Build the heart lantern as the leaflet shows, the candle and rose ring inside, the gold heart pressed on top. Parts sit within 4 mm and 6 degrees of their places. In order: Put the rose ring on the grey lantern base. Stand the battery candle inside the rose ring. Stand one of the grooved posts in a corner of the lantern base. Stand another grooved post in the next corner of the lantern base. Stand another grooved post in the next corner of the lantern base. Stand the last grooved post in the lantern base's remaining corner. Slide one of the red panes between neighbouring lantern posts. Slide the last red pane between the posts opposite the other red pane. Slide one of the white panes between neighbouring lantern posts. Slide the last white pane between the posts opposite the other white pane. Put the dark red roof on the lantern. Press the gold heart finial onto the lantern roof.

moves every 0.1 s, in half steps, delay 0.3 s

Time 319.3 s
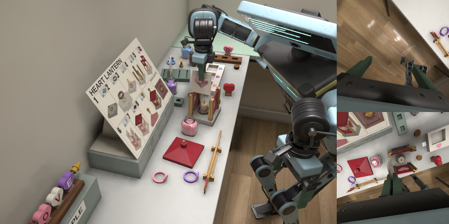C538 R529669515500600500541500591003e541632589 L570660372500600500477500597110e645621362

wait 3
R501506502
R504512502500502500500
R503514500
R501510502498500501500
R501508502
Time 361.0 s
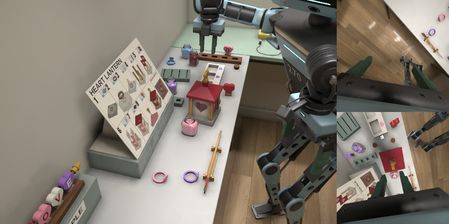C538 R535642526499600500591501459036e545621596 L571629372499600499477500597110e648586367

hold
R500498500500500500500
hold
hold
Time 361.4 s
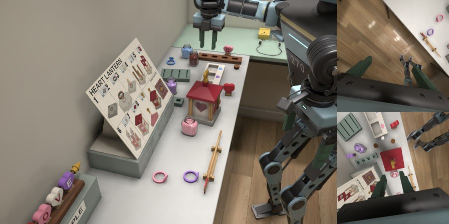C538 R535639526500600500591500459036e546618595 L570626372500600500477500597110e647578368

R512508486500500500540e498492494
R522518467500500500540e496482488
R533526451500500500535e495468481
R542532441e494456474 L502498499
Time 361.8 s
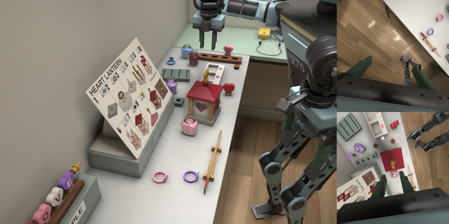C538 R535639527500600500591500459036e546618595 L570626372500600500477499597110e647578368

R547538434e492456461
R548542431e486476447
R548542429498500501500e483496440
R548544431
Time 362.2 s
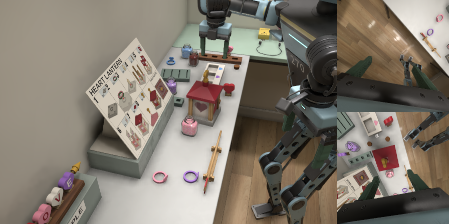C538 R543646515500600501591500459077e544610588 L570626372500600500477500597110e647578368

R546538435
R540534445
R532526454
R524522466
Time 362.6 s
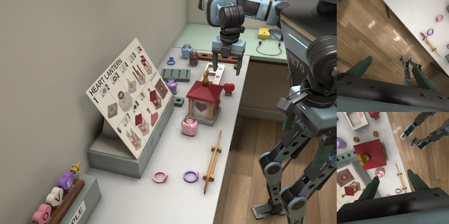C538 R552655501500600500591500459077e541610577 L570626372500600500477500597110e647578368

R515514478
R508506488
R503502495
hold
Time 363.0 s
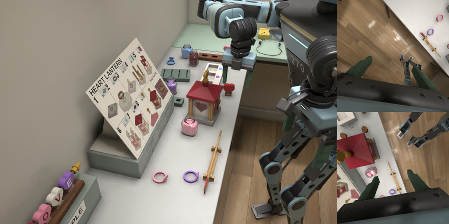C538 R560661491500600500591500459077e539612565 L570626372500600500477500597110e647578368

hold
hold
hold
hold
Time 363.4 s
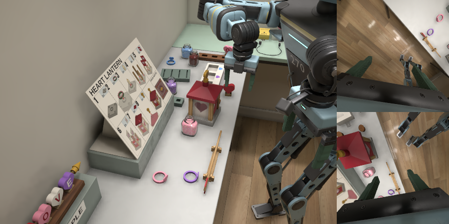C538 R561662489500600500591500459077e539613563 L570626372500600500477499597110e647578368

hold
hold
hold
hold
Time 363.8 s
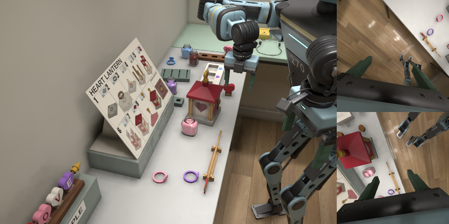C538 R561662490500600500591500459077e539613564 L570626372500600500477499597110e647578368

hold
hold
hold
hold
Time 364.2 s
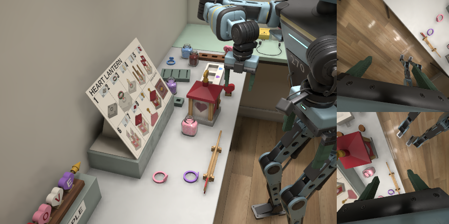C538 R561662490500600500591500459077e539613564 L570626372500600500477499597110e647578368

done
